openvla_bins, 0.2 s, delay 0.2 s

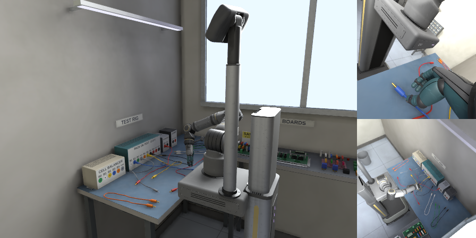R 81 274 1411, 13 97 22, -25 24 -94, 19, tips 13 23 105, 18 55 106, 4 55 105. Base. Camera 625, -2 -98 -22

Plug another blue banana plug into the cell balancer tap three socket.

129 136 129 128 128 128 59 128 128 128 128 128 128 128 128 128 128 128 128
